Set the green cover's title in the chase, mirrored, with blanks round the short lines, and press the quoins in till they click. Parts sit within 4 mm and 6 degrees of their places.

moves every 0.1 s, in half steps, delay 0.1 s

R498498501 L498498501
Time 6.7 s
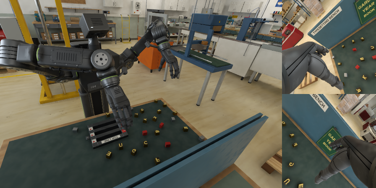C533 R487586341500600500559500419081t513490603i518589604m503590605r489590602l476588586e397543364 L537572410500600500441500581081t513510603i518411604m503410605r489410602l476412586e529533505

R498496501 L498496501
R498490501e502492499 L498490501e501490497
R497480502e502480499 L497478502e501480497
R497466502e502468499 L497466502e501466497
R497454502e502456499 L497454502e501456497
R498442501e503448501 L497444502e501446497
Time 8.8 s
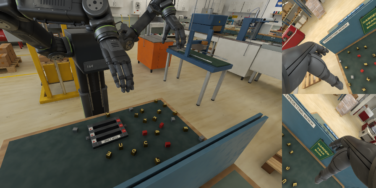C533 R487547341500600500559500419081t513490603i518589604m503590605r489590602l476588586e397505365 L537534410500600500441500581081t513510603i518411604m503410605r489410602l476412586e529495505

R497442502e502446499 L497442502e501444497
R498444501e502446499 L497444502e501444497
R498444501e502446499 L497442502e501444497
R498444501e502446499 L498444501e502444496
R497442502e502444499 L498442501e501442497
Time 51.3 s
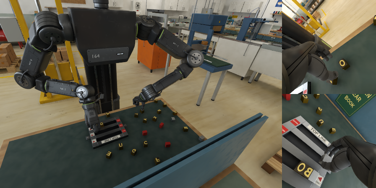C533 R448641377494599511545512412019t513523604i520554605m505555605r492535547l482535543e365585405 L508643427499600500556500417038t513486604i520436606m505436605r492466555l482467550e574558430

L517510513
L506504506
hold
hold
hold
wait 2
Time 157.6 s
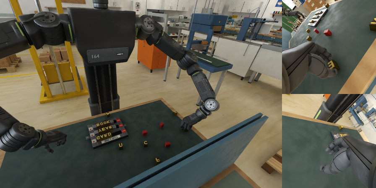C533 R412638345500600500542500591037t512515604i520565606m506564605r492534555l482533550e358542343 L575650389500600500599500513021t513479605i520445605m505445605r492466555l482467550e572564443

L498496501l501500498
L498478501i499509498m500508498r500500498l501500498
L496456500500498500500r500500498
L475432497501486497500r500500498l500500498
L445422495501472497500r500500498l500500498
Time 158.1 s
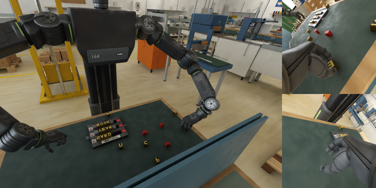C533 R412638345500600500542500591037t512515604i520565606m506564605r492534555l482533550e358542343 L575646389500600500599500514019t513478604i520446606m505446605r492466551l483467547e574561446

L406438491501452497500
L374464488501436497500t501485496r500500498l500499498e510460560
L354484483502426496500e505472544
L343492481501420497500
L338494480502418499500i499507497r499499499l500499499
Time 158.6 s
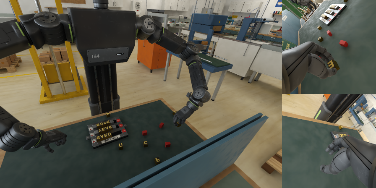C533 R412638345500600500542500591037t512515604i520565606m506564605r492534555l482533550e358542343 L556638386504600503587495548019t513478604i520446606m505446605r492466549l482466544e576554457

L335494479500418500500
L334494477498420501500
L336492476498420501500
L341492473497416499500i499507498r500499499l500499499
L345492473497414499500
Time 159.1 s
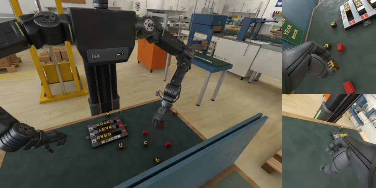C533 R412638345500600500542500591037t512515604i520565606m506564605r492534555l482533550e358542343 L524638383504600508551491586019t513478604i520446605m505446605r491465548l482466543e568567458

L348494473499412498500
L352494475501414497500
L361494479502420499500
L368494479502426499500e309602486
L378500483503432501500e266580516
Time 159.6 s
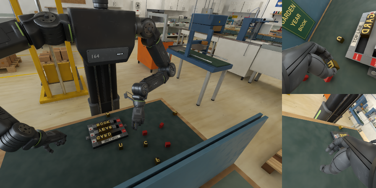C533 R412638345500600500542500591037t512515604i520565606m506564605r492534555l482533550e358542343 L494637378499600509498491600019t513478604i520446605m505446605r491465547l482465542e538594456

L384510486504438500500e250552528
L398520492504444500500e269522528
L417524496504456500500e315498518
L442522499504470500500e370490511
L467514500502484499500
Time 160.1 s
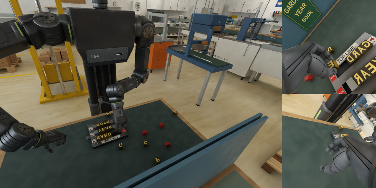C533 R412638345500600500542500591037t512515604i520565606m506564605r492534555l482533550e358542343 L473640375495599510460488591019t513478604i520446605m505446605r491465547l482465542e497599460

hold
hold
hold
hold
hold
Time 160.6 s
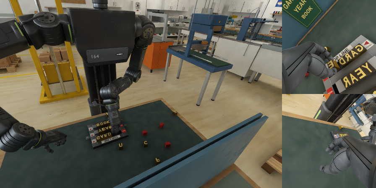C533 R412638345500600500542500591037t512515604i520565606m506564605r492534555l482533550e358542343 L470641375495599511455488589019t513478604i520446605m505446605r491465547l482465542e493599461

hold
L502498503
hold
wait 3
L501506502502500496500e490498499
L502512499502502492500e482496497
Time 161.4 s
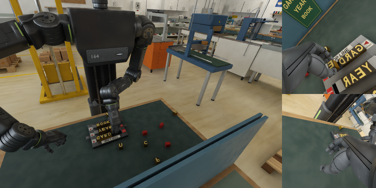C533 R412638345500600500542500591037t512515604i520565606m506564605r492534555l482533550e358542343 L470641375495599511456488589019t513478604i520446605m505446605r491465547l482465542e493599461

L502518499502502492500e477496498
L501520502e479496501
L501520502e485496502
L501516502
L503512501
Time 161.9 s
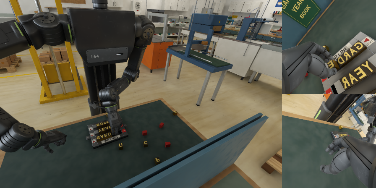C533 R412638345500600500542500591037t512515604i520565606m506564605r492534555l482533550e358542343 L471645374499599512456489589019t513478604i520446605m505446605r491465547l482465542e489598461

hold
L503506501493500497500
L499506503489500493500
L497510507483500492500
L494510509483500492500t500485496m500507496r500499500
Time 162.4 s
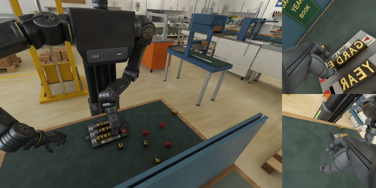C533 R412638345500600500542500591037t512515604i520565606m506564605r492534555l482533550e358542343 L471647374501600509456493589019t513478604i520446605m505446605r491465547l482465542e490598462

L493508504487500494500
L492506503
hold
L498500501497500499500
hold
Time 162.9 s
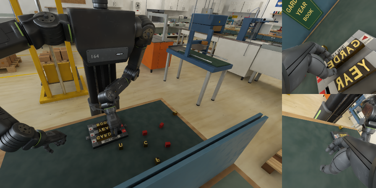C533 R412638345500600500542500591037t512515604i520565606m506564605r492534555l482533550e358542343 L470648374505600502455500589019t512478604i520446605m506446605r492464547l482465542e490597464

hold
hold
L499500503t500492498i500503499m500504499
Lt500501500i500501500m500501500
Li500499500m500499500
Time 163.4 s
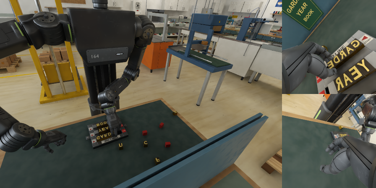C533 R412638345500600500542500591037t512515604i520565606m506564605r492534555l482533550e358542343 L470648374505600501455501590020t512478604i520446605m506445605r492464547l482465542e490597464

L499496503t500502500i500498500m500498500
L499476503t500502500i500497500m500498500
L505454504500502500500t500503500i500497500m500497500
L526448514500512500500t500506500i500493500m500493500r500502502l500501503
L553458531500526500500i500493500r500502503l500501502
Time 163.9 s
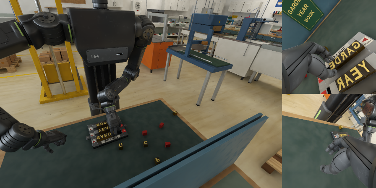C533 R412638345500600500542500591037t512515604i520565606m506564605r492534555l482533550e358542343 L470644374504600501456501590027t512482604i520442605m506442605r492464547l482465542e490597465

L589474548501542502500m499495500r500502506l501502505e624494554
L618486563499556503500l500501502e677480563
L635492571499564503500l501502503e715458563
L641496576499570503500m500499500r500500503l500501502e734426555
L643496575501570502500r500500502e736394540
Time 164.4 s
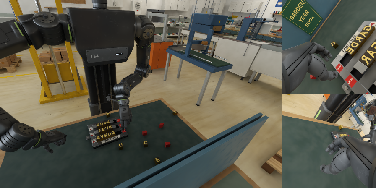C533 R412638345500600500542500591037t512515604i520565606m506564605r492534555l482533550e358542343 L489640385503600500487501599038t512486604i520436605m505436605r492466553l482467547e524592477

L644496574501572502500e730362523
L644498577501572502500r500500501l500500501e714334504
L644498577501570502500
L640498575502566503500l500500501
L635498571502562503500
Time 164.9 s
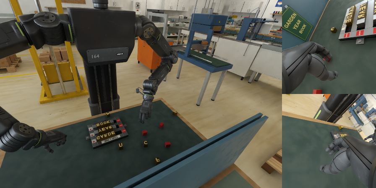C533 R412638345500600500542500591037t512515604i520565606m506564605r492534555l482533550e358542343 L516640399502600498536501593038t512486604i520436605m505435605r492466555l482468549e564562478

L621496561501552502500
L605496550500540500500
L589498543502532499500
L576500537502528499500
L573500537500532500500
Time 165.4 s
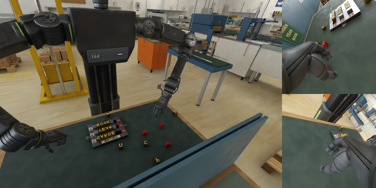C533 R412638345500600500542500591037t512515604i520565606m506564605r492534555l482533550e358542343 L537640410501600500565500576038t512486604i520436605m505435605r492466555l482468550e576541472

L588500546500542500500
L608500555499554503500
L615506558498558504500
L608514555498554504500
L586522545499544503500
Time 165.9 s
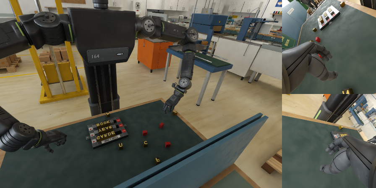C533 R412638345500600500542500591037t512515604i520565606m506564605r492534555l482533550e358542343 L557641420501600500585499552038t512486604i520436605m505435605r492466556l482468550e576538472

L562524534500534500500
L537518521
L517510513500510500500
L506502506
hold
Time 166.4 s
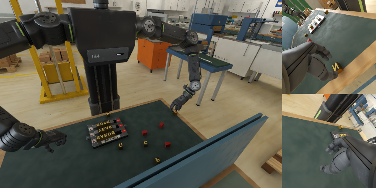C533 R412638345500600500542500591037t512515604i520565606m506564605r492534555l482533550e358542343 L567645425500600500593500536038t512486604i520436605m505435605r492466556l482468550e576541471

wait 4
L498500501
hold
hold
L498512501500496500500t500495500i500505500m500505500
L501522502500492500500
L501528502m500505500
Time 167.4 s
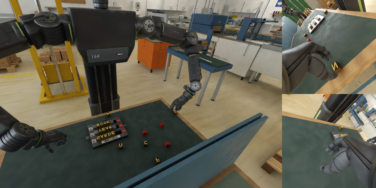C533 R412638345500600500542500591037t512515604i520565606m506564605r492534555l482533550e358542343 L567646425500600500593500537032t512483604i520439605m505439605r492466556l482468550e576542470

L498526501t500496500i500505500m500505500
Lt500497500m500505500
L498508501t500497500i500505500m500505500
Lt500496500i500505500m500505500
Li500505500m500503500
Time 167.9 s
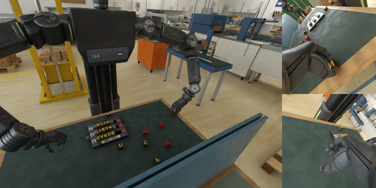C533 R412638345500600500542500591037t512515604i520565606m506564605r492534555l482533550e358542343 L567650425500600500592500539022t512480604i520445605m505445605r492466556l482468550e575545470

Lt500498500i500501500m500501500
Lt501492498i499502499m500503498r500500499l501499499
Lt502486496i499505498m500505497r500500497l501499498
L499496503t502484496i499506498m500506497
L498478501i499508498m499508498l501500498
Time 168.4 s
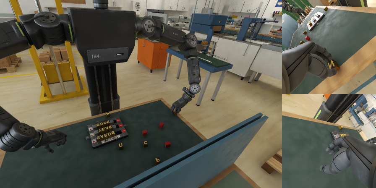C533 R412638345500600500542500591037t512515604i520565606m506564605r492534555l482533550e358542343 L568650425500600500592500539020t513478604i520446605m506446605r492466553l482467548e575545470

L494456499r500500498l500500498
L475434490499510498500t501486496r500500498
L450422477501522497500r500500498l500500498
L415438459501538497500
L389462445502550496500m500507497r500500498l500499498
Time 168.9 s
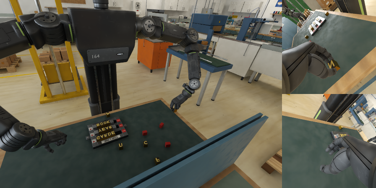C533 R412638345500600500542500591037t512515604i520565606m506564605r492534555l482533550e358542343 L561639422501600500595499530019t513478604i520446605m505446606r492467551l482467545e576538472

L372484437500558496500
L367494433500562496500
L365496432500564496500r500499498l500499499
L363496430498564494500
L363498430498564494500
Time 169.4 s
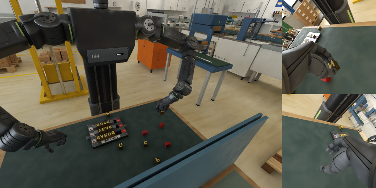C533 R412638345500600500542500591037t512515604i520565606m506564605r492534555l482533550e358542343 L535637409504600500599496489019t513478604i519446605m505447605r492466548l482465543e576552462

L363498430498564494500e471600383
L363498430497564495500e464588364
L362496431497564495500t500485496r500499499e460566343
L363496433495564496500e453544321
L363496433495564496500e442522307
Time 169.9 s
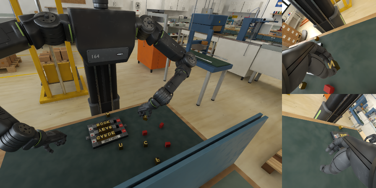C533 R412638345500600500542500591037t512515604i520565606m506564605r492534555l482533550e358542343 L508637395506600496585493448019t512478604i519446605m505446605r492465547l482465543e569568435

L364498435495564496500e425502299
L367498435495564496500e407486301
L378506442496558498500e395476320
L394516449496552498500e391474351
L418520460496540498500e404484393
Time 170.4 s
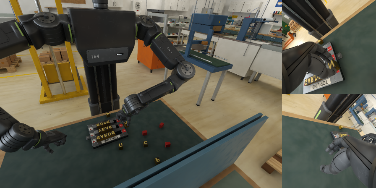C533 R412638344500600500542500591037t512515604i520565606m506564605r492534555l482533550e358542343 L482638382506599491556489418019t512478604i519446605m505446605r492465547l482465543e551567398

L441520471496530498500e424496432
L464514485e451502464
L482506495498508501500
hold
hold
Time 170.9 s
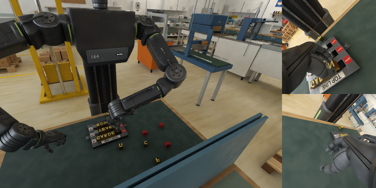C533 R412638345500600500542500591037t512515604i520565606m506564605r492534555l482533550e358542343 L475641378506599489545488411019t512478604i519446605m505446605r492465547l482465543e541567389

hold
hold
L501498502
hold
L504498502
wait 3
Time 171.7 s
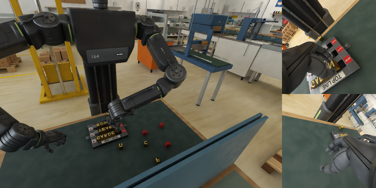C533 R412638345500600500542500591037t512515604i520565606m506564605r492534555l482533550e358542343 L475641378505599489545488411019t512478604i519446605m505446605r492465547l482465543e542567389

L500504504501500502500
L499508506500502504500
L499514506
L500518504
L499518503
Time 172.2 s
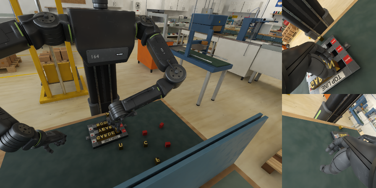C533 R412638345500600500542500591037t512515604i520565606m506564605r492534555l482533550e358542343 L475643378504599490544489411019t512478604i519446605m505446605r492465547l482465543e541568390

L499516503500500500500
L500512504
L500508504
L500506504507500503500
L501506502511500507500
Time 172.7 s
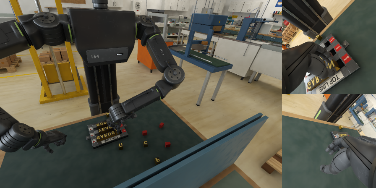C533 R412638345500600500542500591037t512515604i520565606m506564605r492534555l482533550e358542343 L474646378503599490544490411019t512478604i519446605m505446605r492465547l482465543e540569391

L501508497517500508500e486506497
L501510494518500510500e483502492
L498508494e483498487
L495506496e487494487
Le491494489
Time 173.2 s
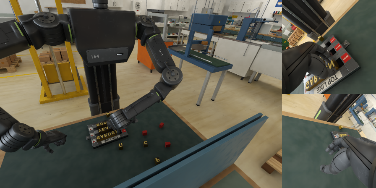C533 R412638345500600500542500591037t512515604i520565606m506564605r492534555l482533550e358542343 L474647377498600500544501410019t512478604i519446605m505446605r492465547l482465543e538570389

L498500501
hold
hold
R505498504 L501500502t501489497i500506498m500506497r500499500
R508500505 Lt500496499i500502499m500502499r500499500
R511500507500502500500 Lt500501500i500499500m500499500r500501500
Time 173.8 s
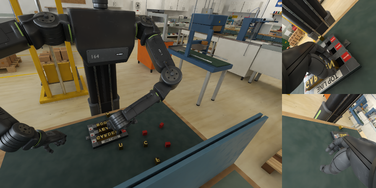C533 R412638345500600500542500591037t512515604i520565606m506564605r492534555l482533550e358542343 L474648377498600500544501410020t512478604i520446605m505446605r492464547l482465543e537569389

R516500506500504500500 L499496503t500501500i499498500m500499500r500501500
R520498509500506500500 L499476503t500502500i500498500m500498500
R526500512500506500500 L504454502500498500500t500502500i500498500m500498500
R533500515500508500500 L519450507500486500500t500505500i500494500m500493500r500500501l500501501
R542500518498510501500 L536458512500470500500t500506500i500492500m500492500r500502502l500501503
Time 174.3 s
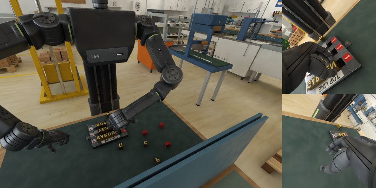C533 R416639346500600500545500589037t512515604i520565606m506564605r492534555l482533550e360543342 L474644377498600500545501411025t512481604i520443605m505443605r492465547l482465543e540567389

R555500520498514501500 L559476519500448500500t501504500m500493500r500501505
R569502527500516500500 L579488523500432500500r500501504l501502503e602480575
R592504534500522500500 L591494528500422500500l501502503
R611504541500526500500 L596496529502418499500r500500502
R627502547500532500500e566538465 L596498529502416499500
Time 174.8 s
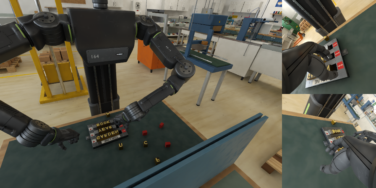C533 R429639350499600500554500584037t512515604i520565606m506564605r492534555l482533550e366547339 L487640380499600499576501435038t513486604i520436605m505435606r492467552l482468548e559563403

R633500549499534498500e575538465 L596500529502416499500r500500502l500500501
R636498551499534498500e582540465 L596500529500416500500
R636498551501534497500e588544470 L596500529500416500500
R639496551501534497500 L596498529500416500500r499500501l500499501
R639496551501534497500 L598498528500416500500
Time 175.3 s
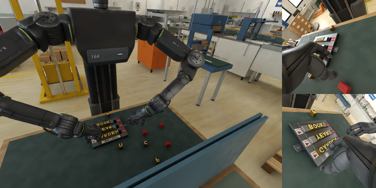C533 R455640359499600500572501570037t512515604i520565606m506564605r492534555l482533550e382556332 L506640385499600500599501487038t513486604i520436605m505435606r492467554l482468549e574557428

R638496550499534498500 L596500529502416499500r500500501
R636498551499534498500 L598500528502416499500
R637498548499534498500 L595500527502416499500
R637498548499536498500 L595502527499416498500
R637498548499536498500 L587512525499424498500
